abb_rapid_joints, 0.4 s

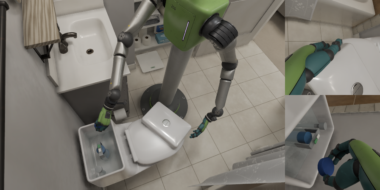R joints 61 -7 -86 36 18 -28 2, 737 82 346, 61 -32 -72, 46 89 -1, 34, tips 15 21 124, 24 72 126, 6 67 125, -10 43 56, -22 42 51. L joints -36 9 30 76 102 -35 6, 213 415 144, 67 -63 -39, -35 -73 58, 17, tips 69 -87 86, 30 -116 117, 6 -123 124, -19 -117 118, -43 -99 102. Camera 759 495 1364, -31 -36 -88, -79 61 3
T_ROB_R: MoveAbsJ [60.8,-6.9,-86.2,36.1,18.1,-28.4,2.0], vmax, fine, tool0;
T_ROB_R: g_MoveTo 33.9;
T_ROB_R: Set_thumb [15.2,20.5,124.3];
T_ROB_R: Set_index [23.8,71.7,125.6];
T_ROB_R: Set_middle [5.5,67.1,125.1];
T_ROB_R: Set_ring [-9.8,42.9,56.3];
T_ROB_R: Set_little [-22.0,42.1,51.2];
T_ROB_L: MoveAbsJ [-36.3,8.7,29.9,76.2,101.8,-35.0,5.8], vmax, fine, tool0;
T_ROB_L: g_MoveTo 17.3;
T_ROB_L: Set_thumb [68.6,-87.3,86.3];
T_ROB_L: Set_index [29.7,-115.7,117.3];
T_ROB_L: Set_middle [5.5,-123.4,124.3];
T_ROB_L: Set_ring [-19.3,-116.5,118.4];
T_ROB_L: Set_little [-42.7,-98.6,102.1];

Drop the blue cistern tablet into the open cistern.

T_ROB_R: MoveAbsJ [59.2,-9.3,-86.1,30.9,14.0,-24.9,4.1], vmax, fine, tool0;
T_ROB_R: g_MoveTo 19.4;
T_ROB_R: Set_thumb [16.2,35.5,121.3];
T_ROB_R: Set_index [22.8,61.7,123.6];
T_ROB_R: Set_middle [5.5,63.1,124.1];
T_ROB_R: Set_ring [-9.9,43.2,56.1];
T_ROB_R: Set_little [-21.5,41.7,51.1];
T_ROB_L: MoveAbsJ [-36.3,8.7,29.9,76.1,101.8,-35.0,5.7], vmax, fine, tool0;
T_ROB_L: Set_thumb [68.7,-87.3,86.2];
T_ROB_L: Set_index [29.6,-115.6,117.3];
T_ROB_L: Set_middle [5.2,-123.2,124.2];
T_ROB_L: Set_ring [-19.4,-116.7,118.3];
T_ROB_L: Set_little [-42.8,-98.7,102.1];
